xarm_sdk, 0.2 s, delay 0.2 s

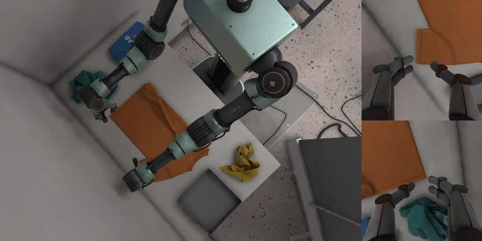R 621 -130 100, 7 13 -99, 98 -18 4, 26, tips 0 -23 146, 12 21 147, -12 21 147. L 661 207 107, 3 1 -100, -89 45 -2, 34, tips 0 26 145, 12 -25 146, -12 -25 147. Base. Camera 443 212 1322, -7 -8 -99, -79 61 0
right.set_servo_cartesian([621.2, -129.9, 100.4, 177.5, -8.2, 80.2])
right.set_gripper_position(177)
right.move_thumb(0.0, -22.5, 145.7)
right.move_index(11.5, 20.8, 146.7)
right.move_middle(-11.5, 20.9, 146.9)
left.set_servo_cartesian([661.4, 206.8, 106.6, -178.7, 1.0, -117.0])
left.set_gripper_position(229)
left.move_thumb(0.0, 26.2, 145.1)
left.move_index(11.5, -24.7, 146.3)
left.move_middle(-11.5, -25.0, 146.8)
base.move(0.0, 0.0, 0.0)

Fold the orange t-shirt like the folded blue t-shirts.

right.set_servo_cartesian([621.1, -130.3, 61.3, 177.5, -8.2, 80.2])
right.move_thumb(0.0, -23.1, 145.9)
right.move_index(11.5, 20.5, 146.8)
right.move_middle(-11.5, 20.8, 146.9)
left.set_servo_cartesian([660.7, 206.5, 67.7, -178.7, 1.1, -117.0])
left.move_thumb(0.0, 26.3, 145.0)
left.move_index(11.5, -25.0, 146.4)
left.move_middle(-11.5, -24.9, 146.8)
base.move(0.1, 0.1, 0.0)
